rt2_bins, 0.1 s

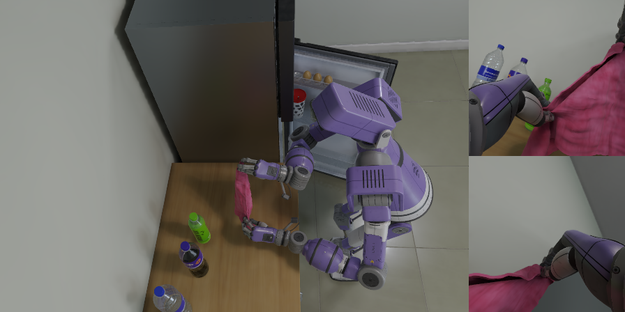R 519 100 1201, 93 -29 -23, 33 38 86, 0, tips 15 39 125, 21 51 126, 9 53 127, -13 47 122. L 505 219 986, 75 -59 -30, -64 -54 -54, 0, tips 15 -38 125, 21 -51 126, 4 -49 125, -12 -47 122. Camera 285 829 2410, 18 -53 -83, -98 -15 -12

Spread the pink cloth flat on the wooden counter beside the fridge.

0 128 128 128 128 128 128 255 128 128 128 128 128 128 128 128 128 128 128 128 128 128 128 128 128 128 255 128 128 128 128 128 128 128 128 128 128 128 128
